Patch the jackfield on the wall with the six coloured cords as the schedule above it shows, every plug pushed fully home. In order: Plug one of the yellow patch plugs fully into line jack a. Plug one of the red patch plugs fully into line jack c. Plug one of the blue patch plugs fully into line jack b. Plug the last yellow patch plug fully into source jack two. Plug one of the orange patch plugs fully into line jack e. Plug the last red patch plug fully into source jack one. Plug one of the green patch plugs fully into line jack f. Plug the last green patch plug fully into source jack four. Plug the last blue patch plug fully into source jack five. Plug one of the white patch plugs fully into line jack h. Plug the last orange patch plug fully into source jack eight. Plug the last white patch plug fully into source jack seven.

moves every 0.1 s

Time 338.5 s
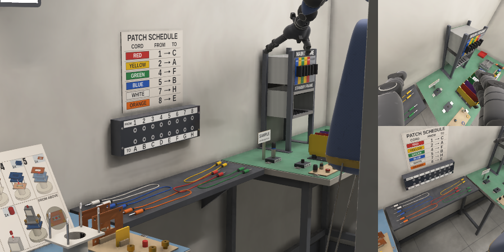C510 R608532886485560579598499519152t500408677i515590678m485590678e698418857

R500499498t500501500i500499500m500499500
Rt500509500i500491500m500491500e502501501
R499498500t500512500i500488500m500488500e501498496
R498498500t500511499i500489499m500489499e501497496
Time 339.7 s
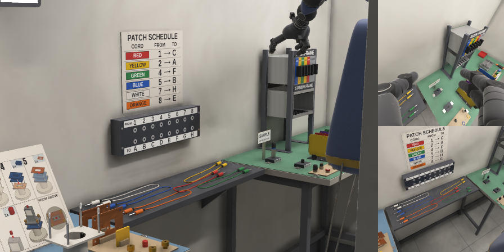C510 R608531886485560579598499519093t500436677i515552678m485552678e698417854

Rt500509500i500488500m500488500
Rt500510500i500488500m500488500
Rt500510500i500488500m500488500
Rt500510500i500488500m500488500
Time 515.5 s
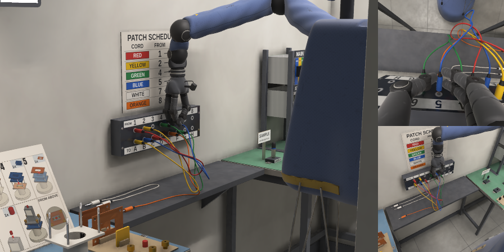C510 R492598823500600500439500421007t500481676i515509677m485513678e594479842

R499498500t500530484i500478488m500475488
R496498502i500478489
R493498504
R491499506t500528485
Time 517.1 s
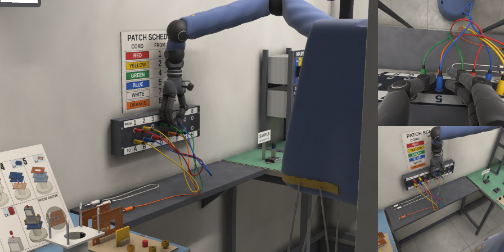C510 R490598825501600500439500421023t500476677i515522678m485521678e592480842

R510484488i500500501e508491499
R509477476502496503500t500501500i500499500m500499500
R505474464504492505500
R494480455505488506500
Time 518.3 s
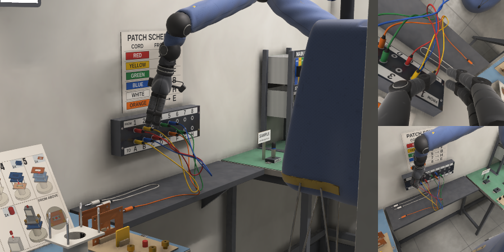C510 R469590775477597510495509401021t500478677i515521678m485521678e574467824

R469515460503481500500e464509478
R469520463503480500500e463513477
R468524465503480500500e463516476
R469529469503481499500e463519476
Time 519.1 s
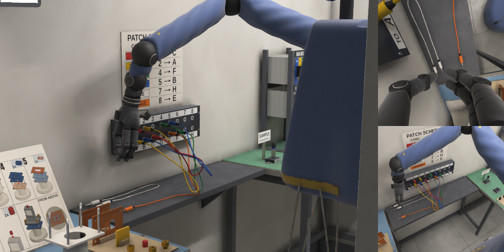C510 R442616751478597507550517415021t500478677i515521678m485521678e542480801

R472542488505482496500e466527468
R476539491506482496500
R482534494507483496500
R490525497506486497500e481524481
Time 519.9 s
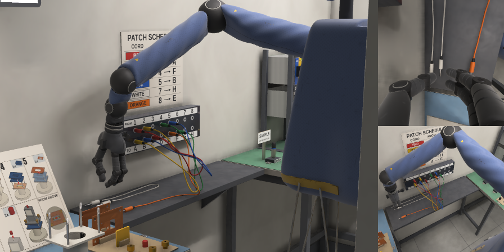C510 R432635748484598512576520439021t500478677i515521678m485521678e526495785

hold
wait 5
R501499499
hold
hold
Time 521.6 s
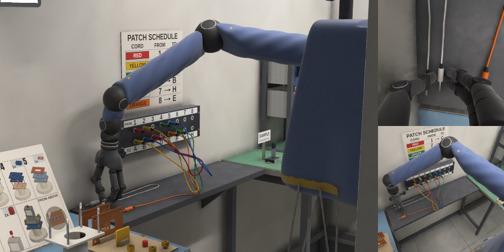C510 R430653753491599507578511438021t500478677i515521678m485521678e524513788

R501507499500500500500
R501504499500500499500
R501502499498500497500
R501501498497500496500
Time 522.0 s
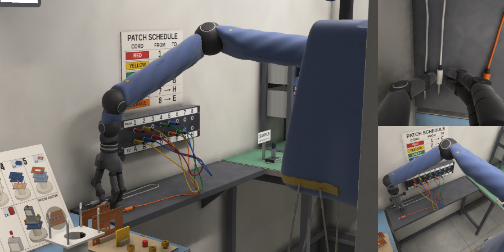C510 R430655753494600505578507438021t500478677i515521678m485521678e523515788

R502502498496500495500
R502503497496500495500
R502503498
R502503498499500499500
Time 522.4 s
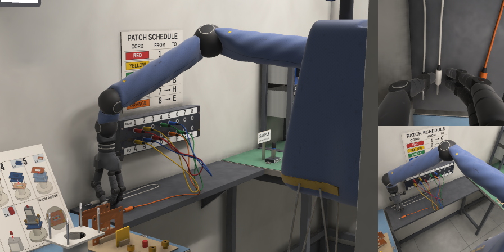C510 R431656753499600501578501438021t500477677i515520678m485520678e522518787

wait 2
Ri500495500m500496500
hold
Rm500495500
Ri500495500m500495500
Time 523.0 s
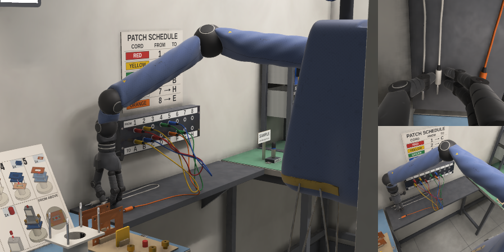C510 R431656753499600501578501438017t500477677i515516678m485517678e522518787

Ri500495500m500495500
Ri500495500m500495500
Ri500495500m500495500
Ri500495500m500495500
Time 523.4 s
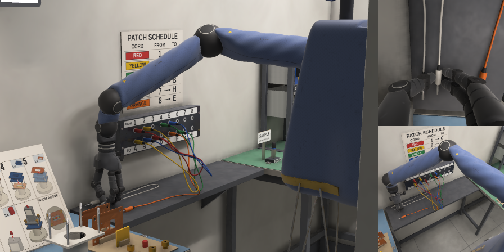C510 R431656753499600501578501438012t500477677i515511678m485511678e522518787

Ri500499500m500499500
Rt500506498i500497498m500498498
Rt500507498m500497498
Ri500497499m500497499
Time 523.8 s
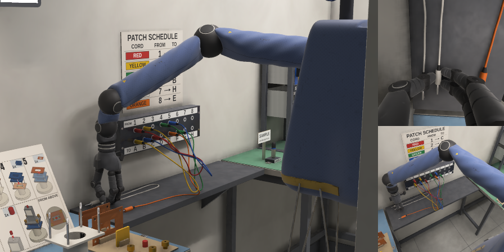C510 R431656753499600501578501438009t500477676i515509677m485509677e522518787

hold
hold
Rt500503499i500499499m500499499
R502504498t500499500i500500499m500500499
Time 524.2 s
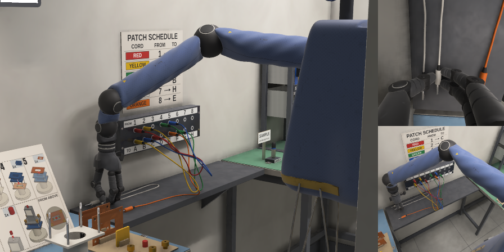C510 R431656753499600501578501438009t500477676i515509677m485509677e522518787

Rt500498500i500502500m500502500
Rt500498500i500502500m500502500
R501504498i500502500
hold
Rt500498501m500501500
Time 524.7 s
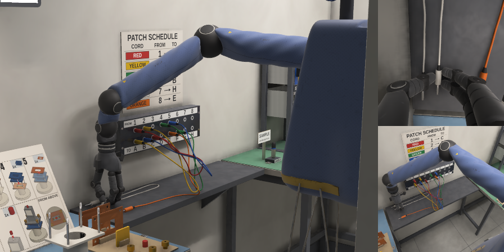C510 R431656753499600501578501438011t500476675i515510677m485510677e522518787

hold
Rt500497501i500499501m500498501
Ri500498501
Rm500497501
Ri500497501m500497501
Rt500503499i500499499m500498499
Rt500505499i500498499m500498499
Rm500498499
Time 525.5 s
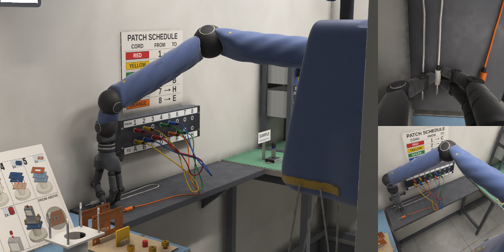C510 R431656753499600500578501438010t500476675i515508677m485508677e522518787

hold
Rt500503500
R500499499500500500500
hold
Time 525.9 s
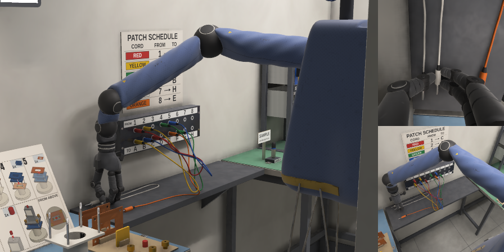C510 R431656753499600500578501438009t500477676i515508677m485508677e522518787

Ri500497499m500497499
Rt500503499
R501498499
Rm500497499
Rt500504499
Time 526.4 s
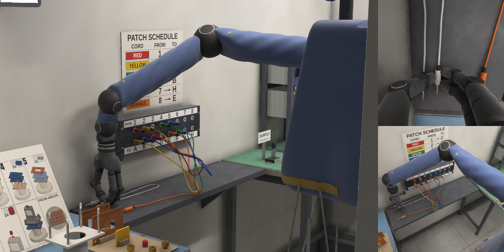C510 R431656753499600500578501438009t500477676i515508677m485508677e522518787

Rt500505499i500497499m500496499
Ri500496499
Rt500502499i500498499m500498499
Rt500499500i500501500m500501500
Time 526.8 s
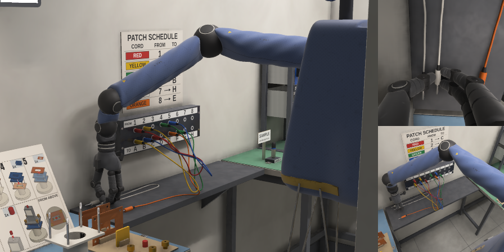C510 R431656753499600500578501438009t500477676i515508677m485508678e522518787

Rt500498500i500502500m500502500
Rt500497500i500503500m500503500
Rt500496500i500504500m500504500
Rt500497500i500504500m500504500
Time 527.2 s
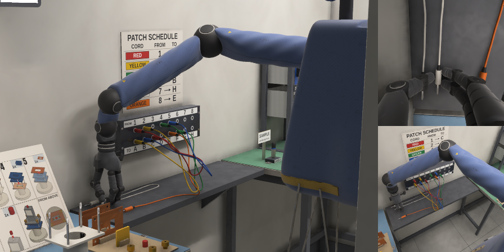C510 R431656753499600500578501438016t500473676i515511677m485511678e522518787

Rt500499500i500508500m500507500
Rt500502500i500508500m500509500
R501500498t500504500i500507501
R502501498t500505500
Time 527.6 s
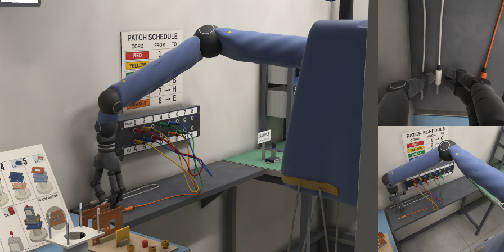C510 R431656753499600500578501438023t500475676i515520678m485520678e522518787

hold
Rt500501500i500501500m500499500
Rt500504498i500497499m500497499
Rt500507497i500495498m500494498
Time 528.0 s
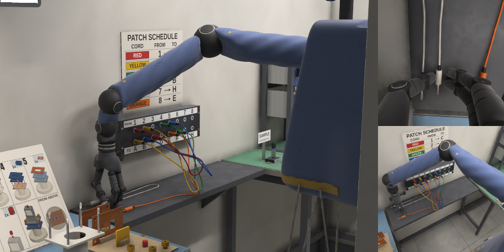C510 R431656753499600500578501438019t500478676i515519677m485519677e522518787

Rt500505498i500496499m500496499
Rt500498502i500503501m500503501
Ri500505502
Ri500506502
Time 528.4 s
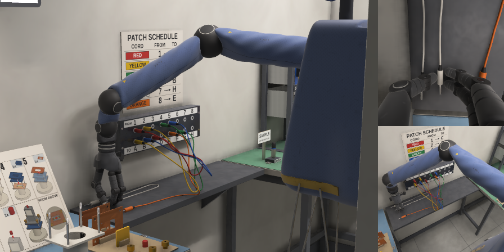C510 R431656753499600500578501438017t500480676i515519677m485519677e522518787

Ri500505502
R502497498t500497501
R504492496t500497501i500504501
R508482492i500502500
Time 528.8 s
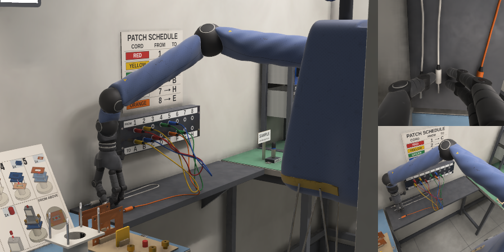C510 R432654752499600500578501438022t500477677i515523679m485520678e523517788

R514468488502500502500t500500499i500499499
R516459487504499504500t500501499
R513456488505500506500t500501500i500498500
R502463492505500506500e506472498
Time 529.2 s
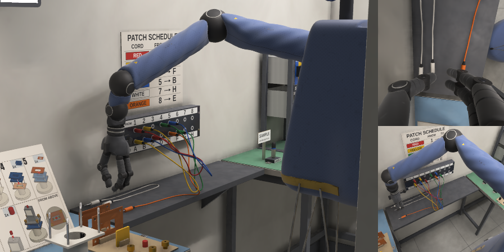C510 R437637747492599506578510438021t500478676i515522678m485521678e527504791

R487476500505500506500i500499500
R480490504505500506500
R486503503504500505500
R495506501
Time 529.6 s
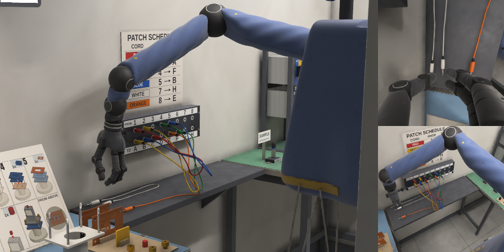C510 R431635749484598512577520439021t500478677i515521678m485521678e527499788

R500503500501500502500
hold
hold
hold
hold
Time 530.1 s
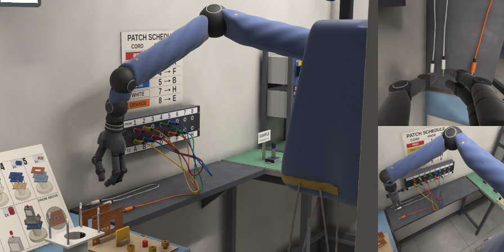C510 R431635749483598513577521440021t500478677i515521678m485521678e527500789

hold
hold
R500510502499499497500
R500522504497498495500
R500529505496498495500
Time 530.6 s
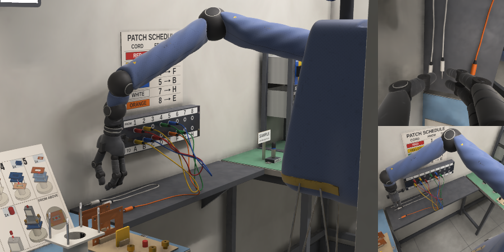C510 R431640750487599510578517440021t500478677i515521678m485521678e526504789

R499529506496497495500
R500525505497497494500
R500521503497498495500e493519493
R500514500498499497500
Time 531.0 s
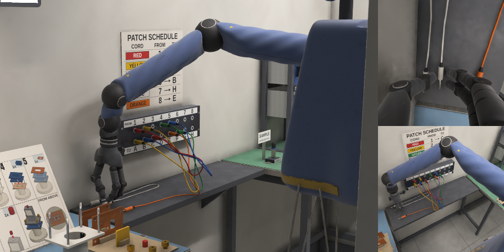C510 R431651752495600505582507443021t500478677i515521678m485521678e523513788

R501510499499499499500
R501507499
R500505501500500500500
R500502500499500499500
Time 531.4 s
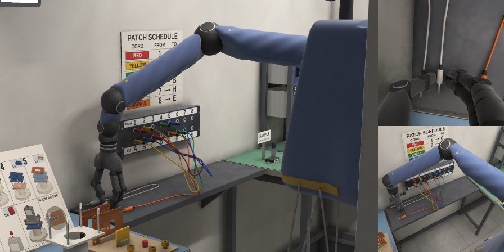C510 R431655752496600503582505443021t500478677i515521678m485521678e523516787

R500500499498500498500
R500501499498500497500
R501503499498500497500
hold
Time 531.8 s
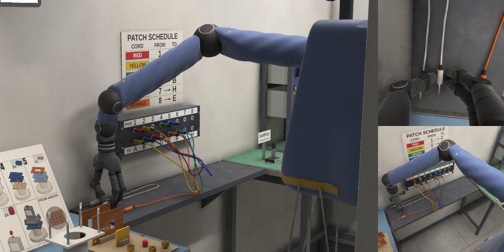C510 R431656753500600500582501443020t500478676i515521678m485521678e522517786

hold
Rt500504500i500496500m500497500
Rt500505500i500495500m500496500
Rm500496500
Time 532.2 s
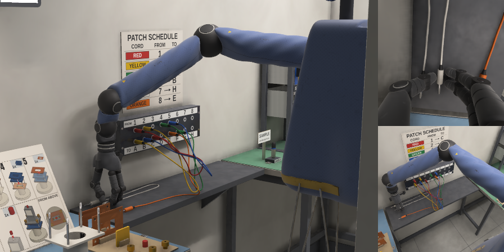C510 R431656753499600500582501443017t500479677i515518678m485519678e522517786

R502503498t500505500i500495500m500496500
Rt500506500i500495500m500496500
Ri500495500m500496500
Rt500507499i500495500m500496500
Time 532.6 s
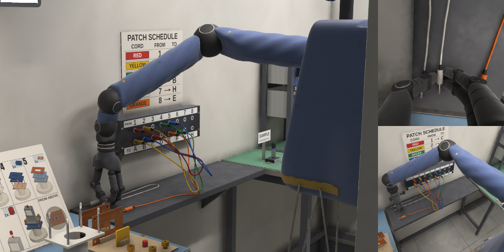C510 R430655753499600501582501443010t500481678i515513678m485514678e522517786

Rt500503499i500498500m500495500
Rm500499500
Rt500515494i500491496m500492497
Rt500527487i500482491m500484492
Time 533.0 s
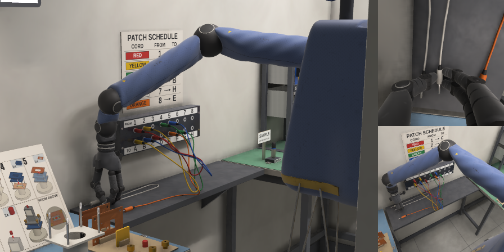C510 R431655753499600501582501443008t500481677i515511678m485512678e522517786

Rt500534481i500476487m500477488
Rt500532483i500476488
hold
hold
R505495495
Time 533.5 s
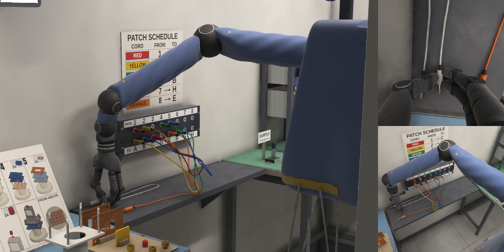C510 R431656753500600500582501443005t500484676i515510677m485511677e522517786

R510486492
R516469489500503502500
R523456485501506504500
R534457486501509506500e523468528
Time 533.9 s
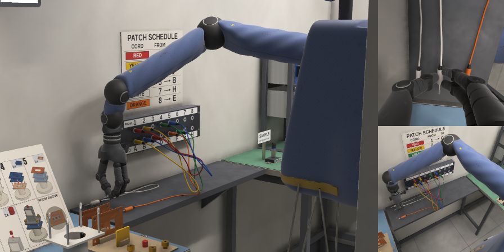C510 R437645748497600501580503440004t500484676i515510677m485511677e527509792

R544467489501510507500
R552480494500511508500
R556491498500511507500
R557496499500512506500e529495535
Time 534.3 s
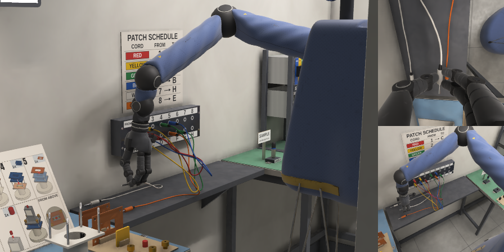C510 R458635746485599504568513428004t500484676i515510677m485511677e540500808

R558496499500512506500e527495530
R558496498500512506500e526497528
R558497499499512506500e524497524
R557497501499513505500
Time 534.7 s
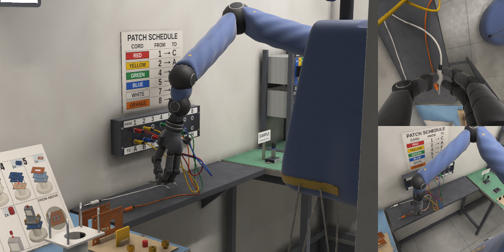C510 R482634746475597507552519417004t500484676i515510677m485511677e551497820

R556497504499513504500
R555497509499513503500
R555497513499513502500e524496519
R553498518499513501500e526495519
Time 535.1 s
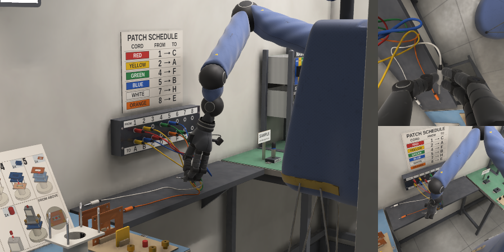C510 R506633750470595510534520408004t500484676i515510677m485511677e560495828

R551498522498514500500e532497524
R548498527498514500500e539500529
R545498532498514500500e545501530
R542499536498514500500e552502532
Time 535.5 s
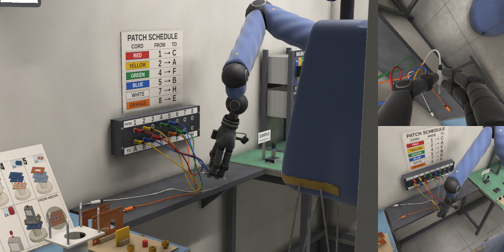C510 R527632762471595513514517402004t500484676i515510677m485511677e576494839

R539498539498513500500e559503532
R536497541498513500500e566504532
R532494545498514499500e573503530
R524490548498514499500e576502525
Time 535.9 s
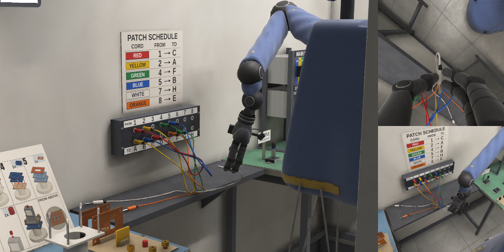C510 R543631780473595514494513401004t500484676i515510677m485511677e604495852

R517488550497514498500e577501520
R508483552497513497500e572502515
R501480551497513496500e562512513
R492477549496513496500e546509507
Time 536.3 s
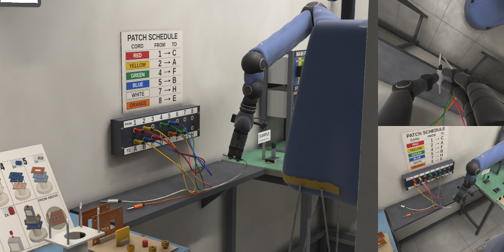C510 R547625802479597514475508403004t500484676i515511678m485511677e633497859

R486475548496513496500e528500501
R480473545496512495500e513493499
R476472544496512495500t500530484i500475487m500477488e504491498
R475472544496512495500e494483494
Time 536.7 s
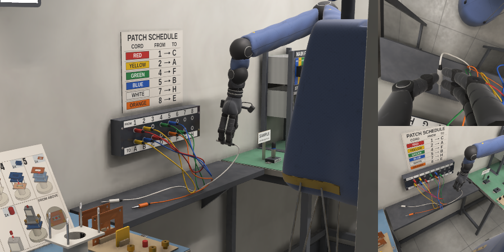C510 R540614823488599509458503409004t500484676i515510678m485511677e641494859

R475473544496512494500e486481493
R471477543496511495500e478487494
R468486540496511495500e470496496
R467495535496509496500e465501496
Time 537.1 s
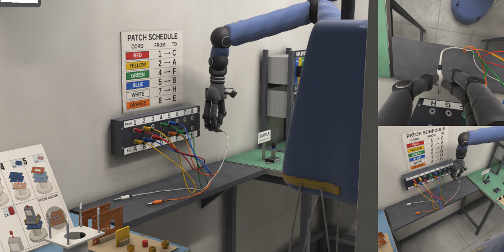C510 R528606842497600503443500418004t500484676i515510677m485511677e632488856

R468502527498506497500e465504496
R476504518500503498500e473505497
R486502509501501500500e485504499
R495499503
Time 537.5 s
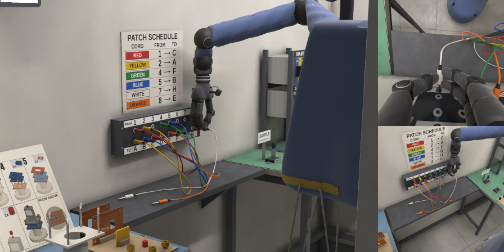C510 R518607851501600500439500421004t500484676i515510677m485511677e621489855

hold
R500499498
hold
hold
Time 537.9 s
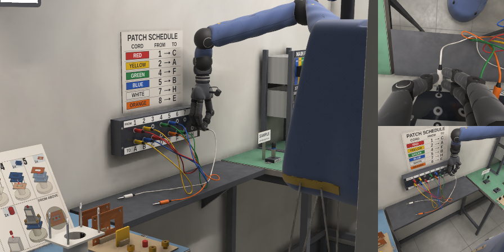C510 R517607851500600500439500421004t500484676i515510677m485511677e621489855

hold
hold
hold
hold
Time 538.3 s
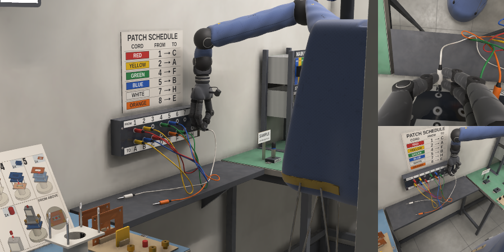C510 R517607851500600500439500421004t500484676i515510677m485511677e621489855

hold
R500498498
hold
hold
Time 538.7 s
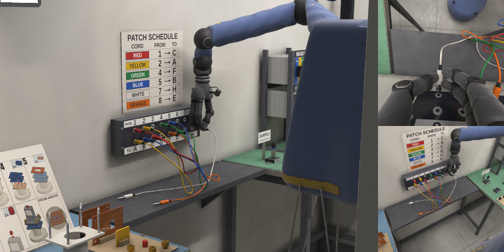C510 R517607851500600500439500421004t500484676i515510677m485511677e621489855

hold
R500498499500501500500
R499500500500502500500
R498500500500503500500
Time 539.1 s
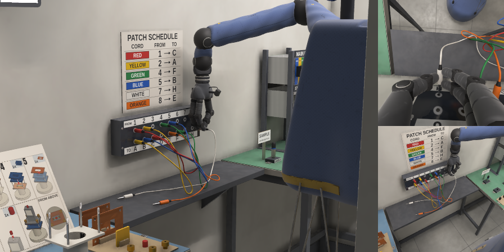C510 R517607852500600500438500422004t500484676i515510677m485511677e621489855

R497499501t500529485m500476487
R497498501
R497499501
R496498501
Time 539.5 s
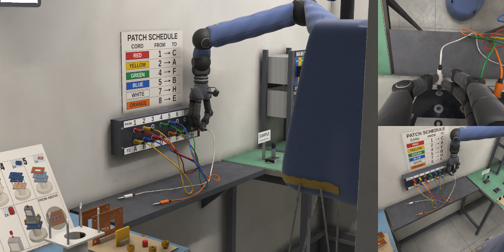C510 R516608853500600500436500423004t500484676i515510677m485511677e619490855

R496498502
R496498502
R497498501
R497498501
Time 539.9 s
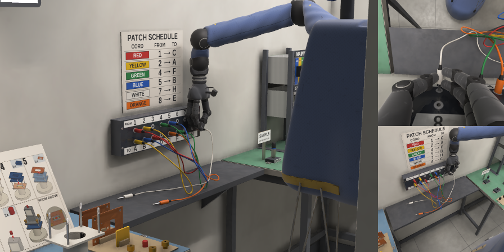C510 R514608854500600500436500423004t500484676i515510677m485511677e618490854

R496498502
R495498502
R495498503
R496498502
